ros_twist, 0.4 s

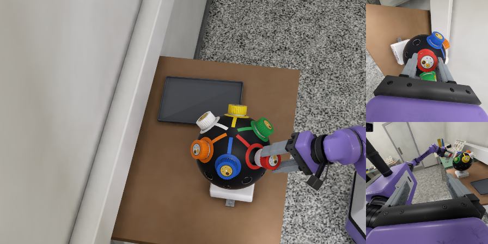R 359 -225 445, -13 98 -13, 99 11 -12, 94. L 526 425 271, 82 4 -58, 57 -24 79, 46. Base. Camera 438 1130 1585, 21 -49 -85, -96 -26 -9

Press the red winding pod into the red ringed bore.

right_twist: {linear: {x: 0.000, y: 0.000, z: 0.000}, angular: {x: 0.00, y: 0.00, z: 0.00}}
right_gripper: {position: 0.094}
left_twist: {linear: {x: 0.009, y: -0.006, z: -0.010}, angular: {x: 0.00, y: 0.00, z: 0.02}}
left_gripper: {position: 0.036}
cmd_vel: {linear: {x: 0.000, y: 0.000}, angular: {z: 0.000}}
